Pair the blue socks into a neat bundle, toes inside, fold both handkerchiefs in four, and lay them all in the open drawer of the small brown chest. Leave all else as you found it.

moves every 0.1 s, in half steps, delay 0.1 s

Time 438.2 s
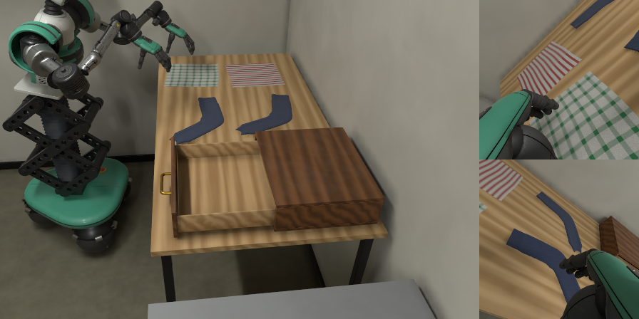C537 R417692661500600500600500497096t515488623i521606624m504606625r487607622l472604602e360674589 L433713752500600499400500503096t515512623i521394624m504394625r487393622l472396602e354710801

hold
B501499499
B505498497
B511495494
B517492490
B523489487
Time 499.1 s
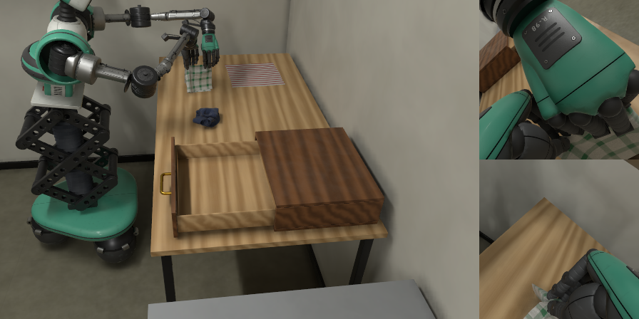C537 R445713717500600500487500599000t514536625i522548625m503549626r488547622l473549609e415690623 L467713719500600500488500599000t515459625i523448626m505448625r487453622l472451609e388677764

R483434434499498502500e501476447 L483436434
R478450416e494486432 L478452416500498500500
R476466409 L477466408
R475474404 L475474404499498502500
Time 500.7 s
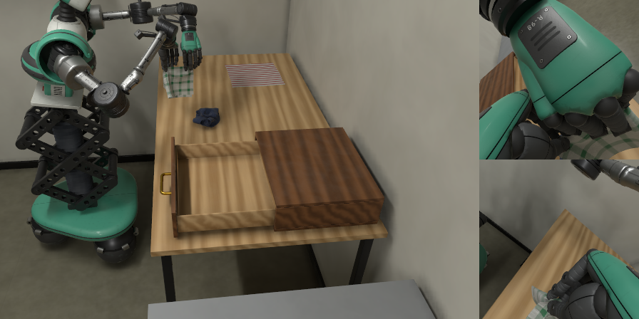C537 R429690657499600500483500599000t514536625i522548625m503549625r488547622l473549609e396683574 L452691660500600500484500599000t515459625i523448626m505448625r487453622l472451609e395664742

hold
L498498499
R498500499 L498498499
hold
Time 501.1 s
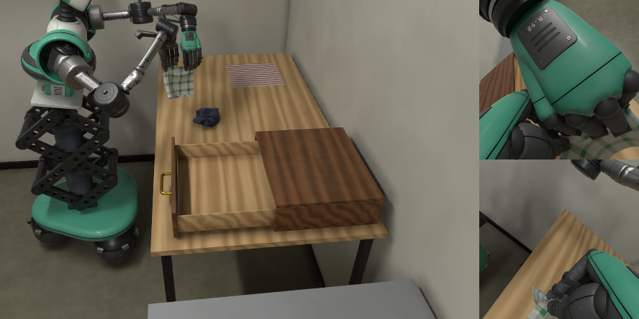C537 R429690657499600500483500599000t514536625i522548625m503549625r488547622l473549609e397683575 L451690660500600500484500599000t515459625i523448626m505448625r487453622l472451609e395664742

hold
L500500500
hold
hold
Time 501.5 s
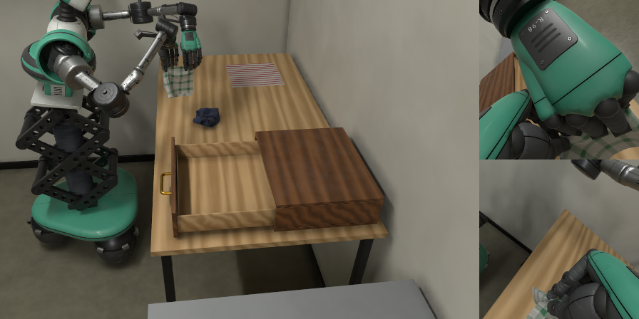C537 R429690656499600500483500599000t514536625i522548625m503549625r488547622l473549609e396683574 L451690659500600500484500599000t515459625i523448626m505448625r487453622l472451609e395664742

hold
hold
B500498500
B500494500
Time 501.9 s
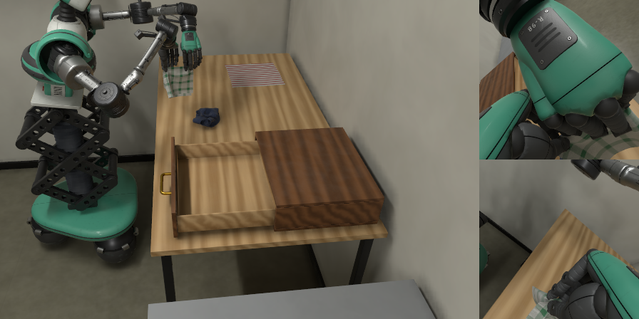C537 R429690656499600500483500599000t514536625i522548625m503549625r488547622l473549609e396683574 L451690659500600500484500599000t515459625i523448626m505448625r487453622l472451609e395664742

B501488500
B502483499
B502478499
R502500497 B502473499
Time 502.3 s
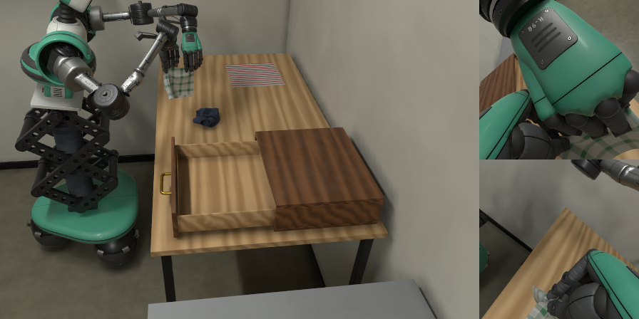C537 R431690651499600500484500599000t514536625i522548625m503549625r488547622l473549609e398683570 L453690654500600500484500599000t515459625i523448626m505448625r487453622l472451609e396664738

B502468499
B503464499
B503460499
B504456499
